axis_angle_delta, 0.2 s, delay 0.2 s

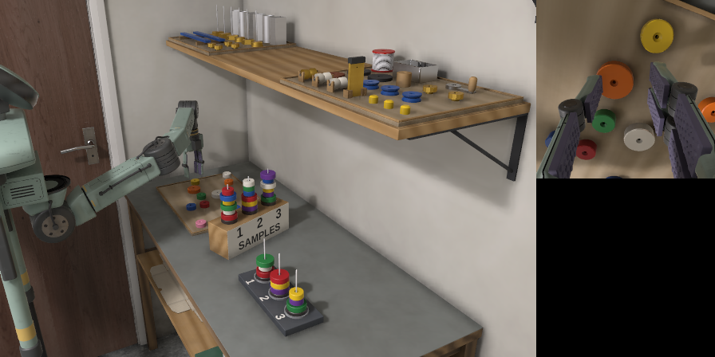R 758 351 84, -1 -1 -100, 95 31 -2, 45. Base. Camera 206 -1404 822, 41 82 -39, 89 -45 -2

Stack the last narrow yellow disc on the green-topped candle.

position: 1.9 4.5 -1.0; rotation: 0.49 -0.70 -0.52 1.3
base: 0.0 0.0 0.0
